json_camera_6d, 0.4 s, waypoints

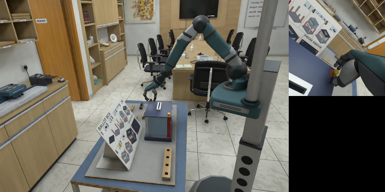R 47 25 1383, 7 90 43, -95 -7 29, 35, tips 15 22 125, 21 72 125, 4 72 125. Base. Camera 807, -4 -91 -41
{"arm": {"position": [0.047, 0.025, 1.383], "rotation": [-0.293, 0.431, -0.853, -0.954, -0.068, 0.293], "gripper": 0.035, "thumb": [0.015, 0.022, 0.125], "index": [0.021, 0.072, 0.125], "middle": [0.004, 0.072, 0.125]}, "base": [0.000, 0.000, 0.000]}

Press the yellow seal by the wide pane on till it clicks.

{"arm": {"position": [0.046, 0.022, 1.384], "rotation": [-0.331, 0.404, -0.852, -0.942, -0.099, 0.319], "gripper": 0.035, "thumb": [0.015, 0.021, 0.125], "index": [0.021, 0.072, 0.125], "middle": [0.004, 0.072, 0.126]}, "base": [0.000, 0.000, 0.000]}
